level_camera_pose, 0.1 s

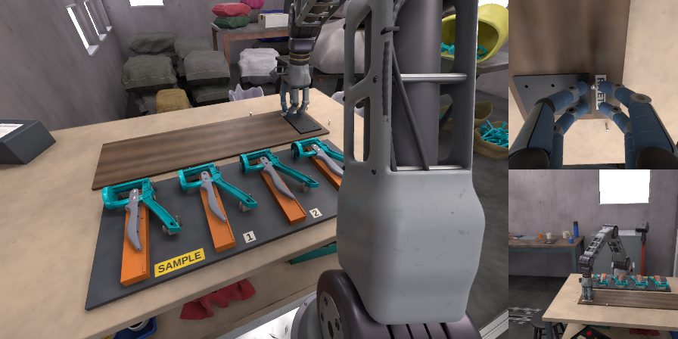R 133 327 669, 0 100 1, -36 -1 93, 16, tips 18 -16 147, 18 16 147, -18 16 146, -18 -16 146. Base. Head -22 42. Camera 359, 0 68 74, 100 0 0
R533582417500600501464499593016t500500500i500500500m500500500r500500500 B500500500 E500500

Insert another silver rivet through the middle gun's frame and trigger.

R533582417500600501464499593011t500503500i500496500m500497500r500502500
